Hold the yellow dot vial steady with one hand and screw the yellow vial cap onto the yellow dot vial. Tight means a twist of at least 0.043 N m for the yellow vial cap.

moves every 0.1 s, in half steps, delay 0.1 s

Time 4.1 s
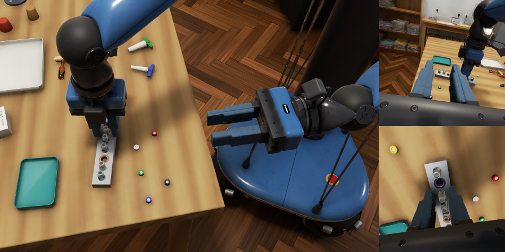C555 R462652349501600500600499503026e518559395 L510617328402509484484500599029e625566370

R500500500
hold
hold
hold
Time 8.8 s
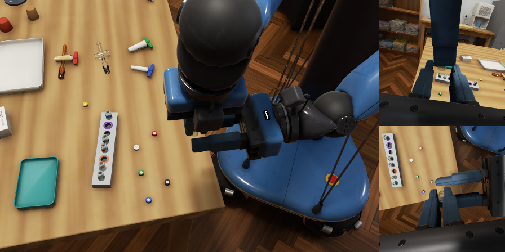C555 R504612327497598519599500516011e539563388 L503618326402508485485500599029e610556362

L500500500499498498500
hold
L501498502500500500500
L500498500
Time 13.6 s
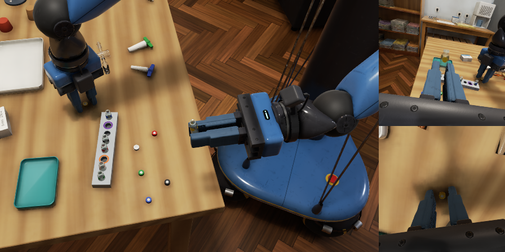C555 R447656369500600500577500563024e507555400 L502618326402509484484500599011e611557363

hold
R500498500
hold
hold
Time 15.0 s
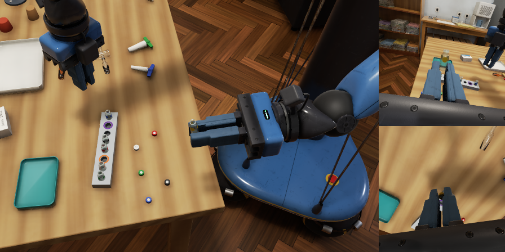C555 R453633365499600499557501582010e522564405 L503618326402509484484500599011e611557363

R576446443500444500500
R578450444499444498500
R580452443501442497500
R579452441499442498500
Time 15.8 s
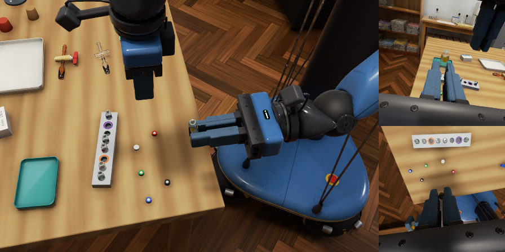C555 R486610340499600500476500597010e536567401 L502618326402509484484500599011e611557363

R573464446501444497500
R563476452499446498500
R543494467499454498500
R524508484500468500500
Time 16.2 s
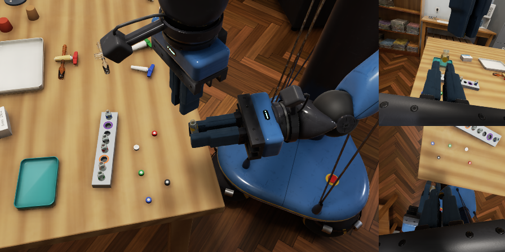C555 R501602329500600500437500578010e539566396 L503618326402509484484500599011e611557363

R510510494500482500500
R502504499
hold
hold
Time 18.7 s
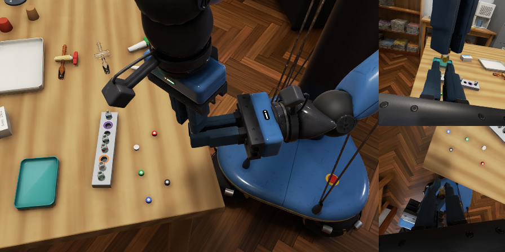C555 R503609326515599503426509567017e535564392 L502618326402509484484500599011e611557363

hold
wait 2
R501498502499500498493
hold
R500498500500500500493
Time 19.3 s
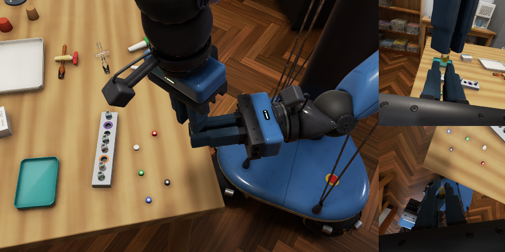C555 R503609326515599502426510567017e535564392 L503618326402509484484500599011e611557363

hold
R500500500500500500496
hold
R500500500498500501496
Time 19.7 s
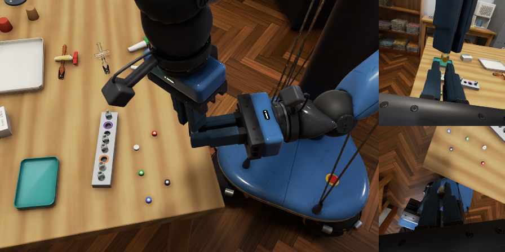C555 R503609326515599502426510567011e535564392 L502618326402509484484500599011e611557363

hold
hold
hold
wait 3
R501500502504524500500
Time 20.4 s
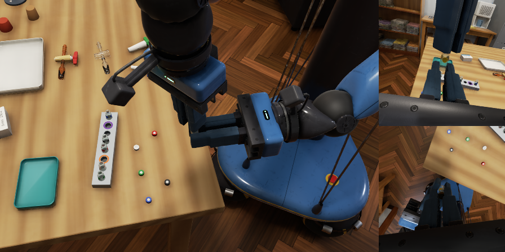C555 R503609326515599502426510567010e536564393 L502618326402509484484500599011e611557363

R501502502509550501500
R501502502512576502500
R500502500514596503500
R500500500517606504500
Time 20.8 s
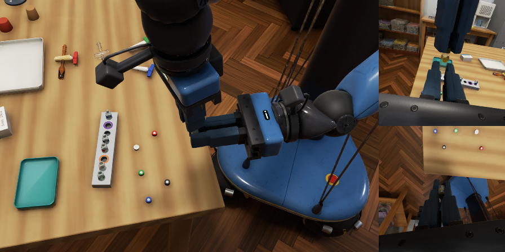C555 R503609326515599502463504593010e536564393 L503618326402509484484500599011e611557363

R500500500517606504500
R500502500516606502500
R501502502516608502500
R501500502516608502500
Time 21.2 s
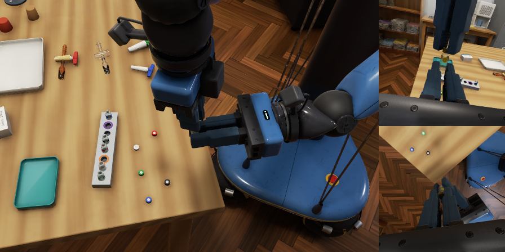C555 R503609326515599502541492591010e535564392 L503618326402509484484500599011e611557363

R500500500516608502500
R500502500516608502500
R500502500517608504500
R500502500517606504500
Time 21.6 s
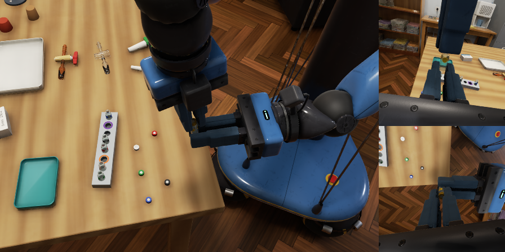C555 R503609326515599502594485530010e535564392 L502618326402509484484500599011e611557363

R500500500516606502500
R500500500516608502500
R500500500517608504500
R500502500517608504500
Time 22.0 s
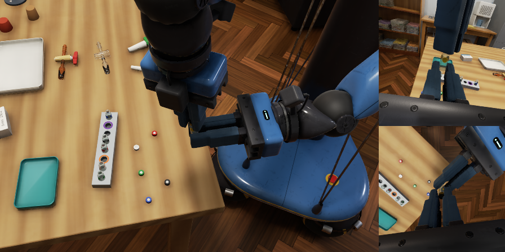C555 R503609326515599503586488450010e535564392 L502618326402509484484500599011e611557363

R500502500514608503500
R501500502514606503500
R501500502516608502500
R500502500516608502500
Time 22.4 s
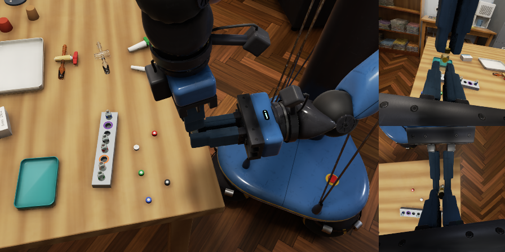C555 R503609326515599502522499402010e536564393 L502618326402509484484500599011e611557363

R500502500517606504500
R500500500517606504500
R500500500516608502500
R500500500516608502500
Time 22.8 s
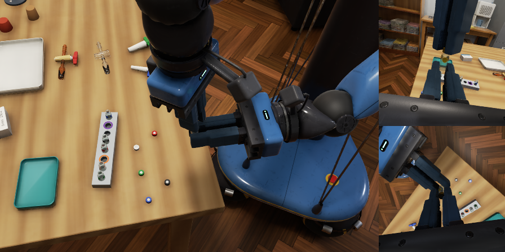C555 R503609326515599503444510418010e536564392 L502618326402509484484500599011e611557363

R501500502517608504500
R501500502517608504500
R501502502514604503500
R500500500512584502500
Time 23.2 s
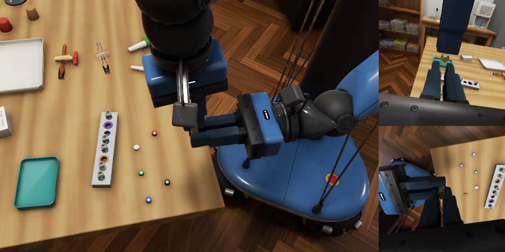C555 R503609326515599502402515487010e535564392 L502618326402509484484500599011e611557363

R500500500510560502510
R500500500505532502508
R500500500502510499500
hold
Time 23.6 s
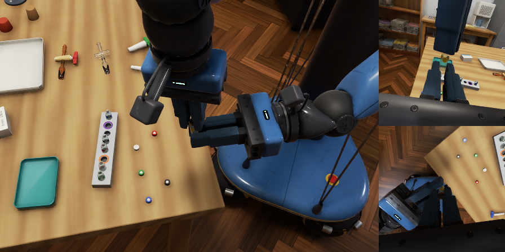C555 R503609326515599502404514525013e536564392 L502618326402509484484500599011e611557363

R500500500500496500500
R500498500496478500500
R500496500493456499500
R501498502488428498500
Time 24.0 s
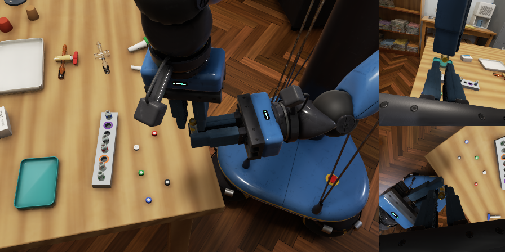C555 R503609326515599502402515513018e535564392 L502618326402509484484500599011e611557363

R500498500487408499500
R500500500484400498500
R500500500484398498500
R501500502486398497500
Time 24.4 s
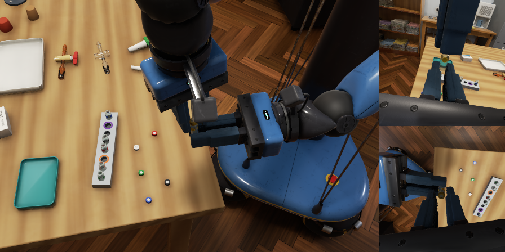C555 R503609326515599502417514447018e535564392 L503618326402509484484500599011e611557363

R500498500486398497500
R500498500484398498500
R500500500484398498500
R500500500486398497500
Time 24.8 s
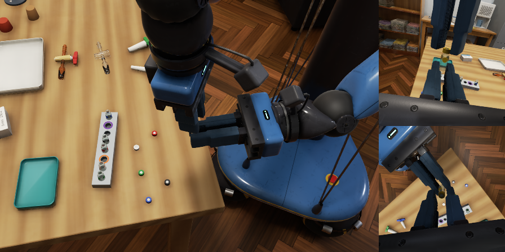C555 R503609326515599502479505402018e536564393 L502618326402509484484500599011e611557363

R500498500486396497500
R500500500484398498500
R501500502484398498500
R501500502486398497500
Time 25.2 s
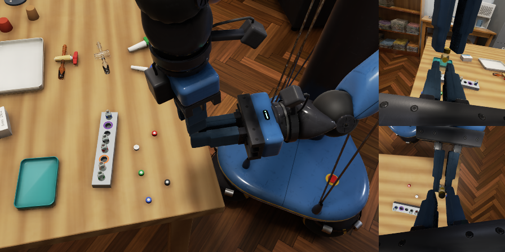C555 R503609326515599502554494416018e535564392 L502618326402509484484500599011e611557363

R500498500486398497500
R502498499484398498500
R502500499484398498500
R500500500486398497500
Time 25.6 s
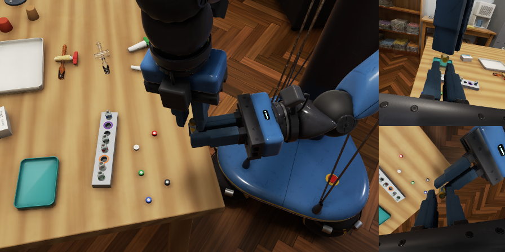C555 R503609326515599502597486479018e536564393 L502618326402509484484500599011e611557363

R500498500486398497500
R500500500484398498500
R501500502484398498500
R501500502484398498500
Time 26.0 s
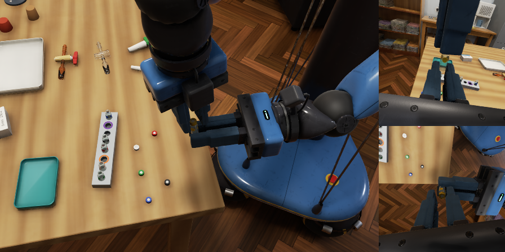C555 R503609326515599502583486555018e535564392 L502618326402509484484500599011e611557363

R500498500486402497500
R500498500488418498500
R500500500491442499492
R500500500496470500500
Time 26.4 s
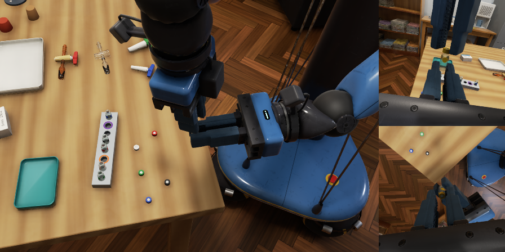C555 R503609326515599502531493595018e535564392 L502618326402509484484500599011e611557363

R500500500498490501500
hold
R501500502500500500496
hold
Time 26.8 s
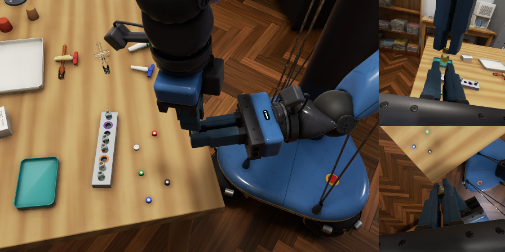C555 R503609326514599502522495597011e536564392 L503618326402509484484500599011e611557363

R500500500500500500496
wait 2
R500500500504524500500
R500500500507550501500
R500500500510574502500
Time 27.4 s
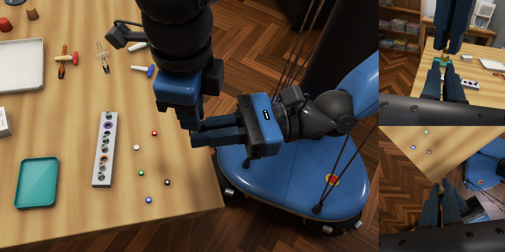C555 R503609326515599503529493595010e535564392 L503618326402509484484500599011e611557363

R501500502514594503500
R501500502516602502500
R502500499516604502500
R500500500514604503500
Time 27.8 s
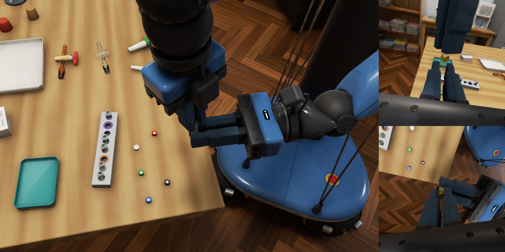C555 R503609327515599502582486556010e536564392 L502618326402509484484500599011e611557363

R500500500514604503500
R500500500516606502500
R500500500516606502500
R500500500516604502500
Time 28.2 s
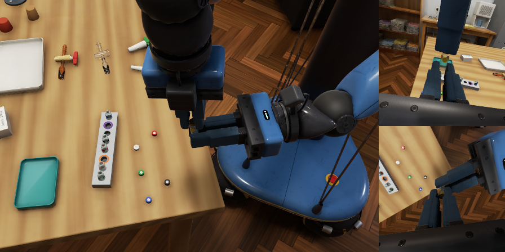C555 R503609326515599502597486479010e535564392 L502618326402509484484500599011e611557363

R500500500516604502500
R500500500517606504500
R500500500515606505500
R500500500514606503500
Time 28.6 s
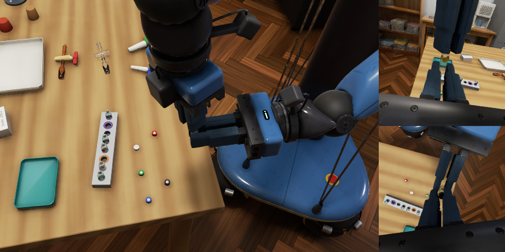C555 R503609326515599503552494415010e535564392 L502618326402509484484500599011e611557363

R500500500516604502500
R500500500516604502500
R500500500515604505500
R501500502515606505500
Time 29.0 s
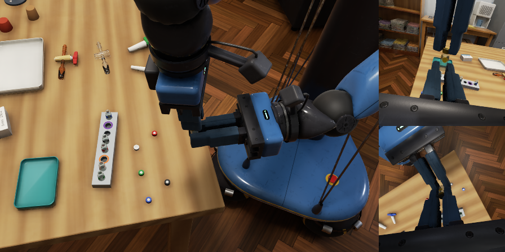C555 R503609326515599502475506403010e535564392 L502618326402509484484500599011e611557363

R501500502516606502500
R500500500516606502500
R500500500516602502500
R500500500512582502500
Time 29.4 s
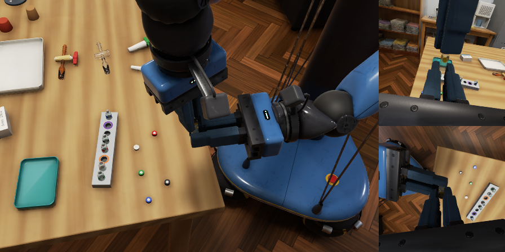C555 R503609326515599502414514452011e536564392 L503618326402509484484500599011e611557363

R500500500509560501500
R500500500505532502500
R500498500501510502500
R500500500500502500500
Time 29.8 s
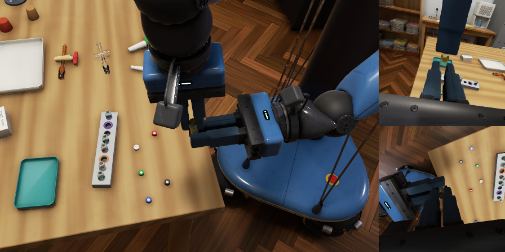C555 R503609326515599502401515496010e535564392 L502618326402509484484500599011e611557363

hold
hold
hold
R500498500500504500500
R501498502503528501500
